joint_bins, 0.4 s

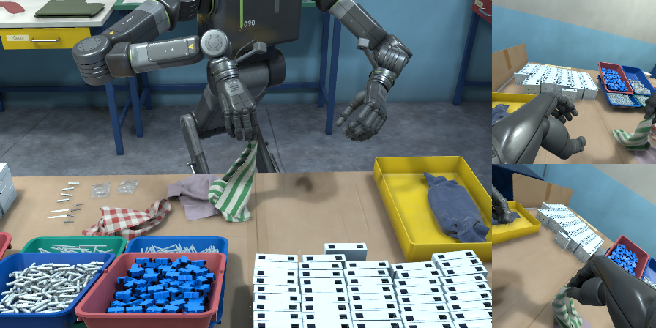R joints 59 63 -61 129 43 -77 75, 445 -224 202, 8 15 -99, 99 -15 6, 0, tips 14 42 125, 20 53 126, 4 49 127, -13 47 122, -28 49 109. L joints 47 30 -46 97 66 -48 43, 522 -7 206, -13 -74 -66, -96 26 -9, 39, tips 14 -20 124, 21 -75 125, 4 -74 125, -12 -74 122, -27 -76 109. Torso joints 297. Base. Camera 1424 -715 808, -76 37 -53, 44 90 -1

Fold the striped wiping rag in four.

150 114 140 104 162 118 107 0 128 128 128 128 128 128 128 128 128 128 128 128 128 128 128 122 126 136 115 155 137 113 105 128 128 128 128 128 128 128 128 128 128 128 128 128 128 128 128 128 128 128
